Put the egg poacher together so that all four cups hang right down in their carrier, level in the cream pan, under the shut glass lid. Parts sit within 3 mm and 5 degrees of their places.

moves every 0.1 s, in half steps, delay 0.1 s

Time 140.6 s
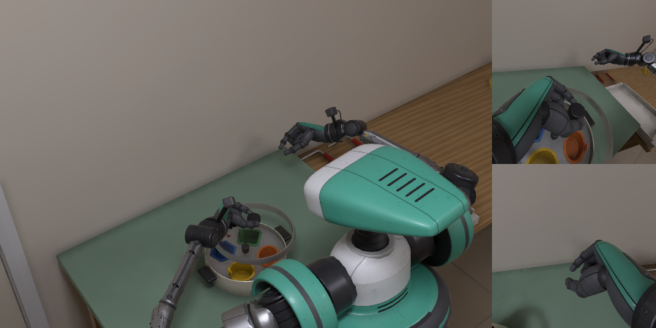C540 R521823652423554466458499591005t515532624i516562626m506543574r490540566l479539560e631806590 L493816571577557530536501407017t515476624i515432625m507455563r490457556l478458551e443800451

L486532490
L498520497
hold
hold
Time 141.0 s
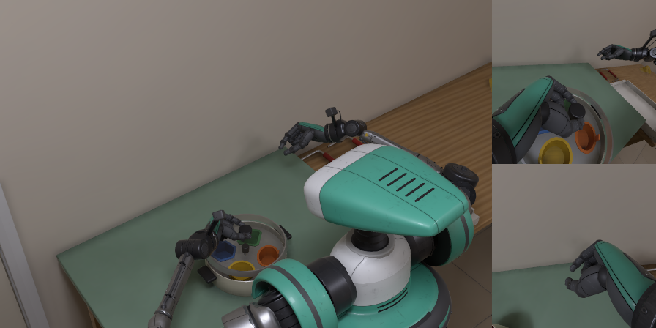C540 R521823652423554466458499591005t515532624i516562626m506543574r490540566l479539560e631806590 L489822567577556530536501407017t515476624i515432625m507455563r490457556l478458551e443799447

hold
L498498501496500501500
L498500504493500500500
L498500504490500499500
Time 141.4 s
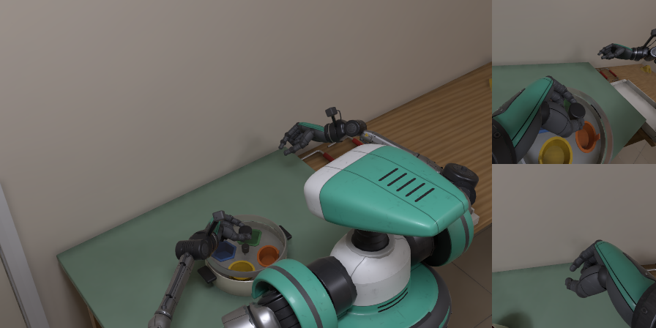C540 R521823652423554466458499591005t515532624i516562626m506543574r490540566l479539560e631806590 L489822567577557529536500407017t515476624i515432625m507455563r490457556l478458551e443799447

L498500504490500499500
L499504503
L500508500
L498508504
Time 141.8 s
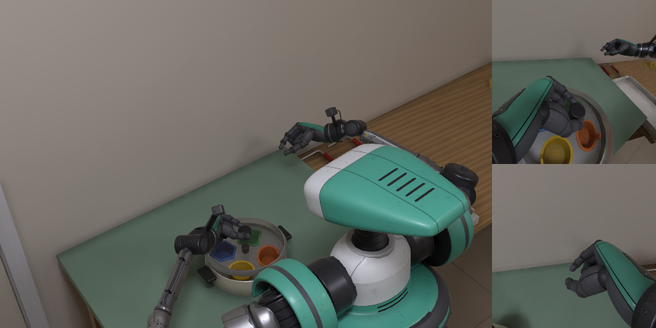C540 R521823652423554466458499591005t515532624i516562626m506543574r490540566l479539560e631806590 L488824568577558526536494407017t515476624i515432625m507455563r490457556l478458551e443800449

L496504508503500501500
L499504506506500501500
L502506499508500502500
L501508494509500503500
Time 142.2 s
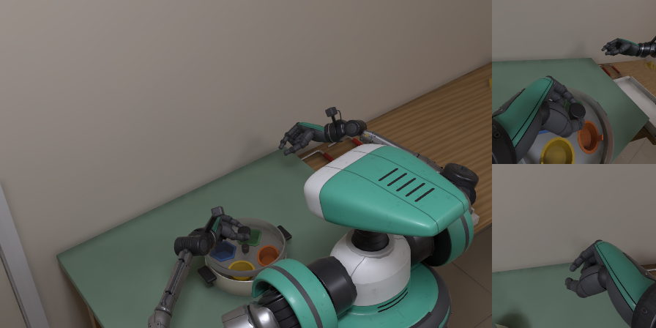C540 R521823652423554466458499591005t515532624i516562626m506543574r490540566l479539560e631806590 L488825569577558527536496407017t516476624i515432625m507455563r490457556l478458551e443801450

L501508494509500503500
L501506494507500503500
L501506494504500502500
L502502496503500501500t502477493
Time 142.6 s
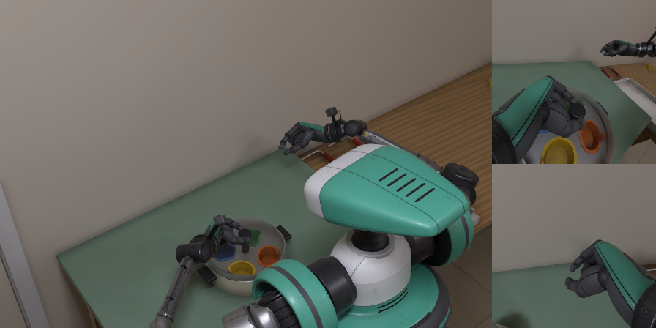C540 R521823652423554466458499591005t515532624i516562626m506543574r490540566l479539560e631806590 L488827568576558530536502407017t516476624i515432625m507455563r490457556l478458551e444801447

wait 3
L500500500t501488497i502512497
Lt499500500i500501500
Lt500501500i500499500
Lt500501500i500498500
Lt500501500i500498500
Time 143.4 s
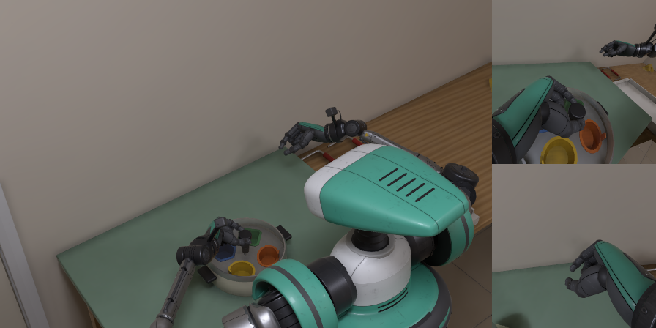C540 R521823652423554466458499591005t515532624i516562626m506543574r490540566l479539560e631806590 L488827568576558531536503407020t515478624i514430626m507455563r490457556l478458551e444801447

Lt500502500i500498500
Lt500508500i500492500m500501504r500502504l500501503
Lt500507500m500502507r500501503
L502500499t500504500m500502507r500502507l501502506
Lm500500506r500500504l500501503
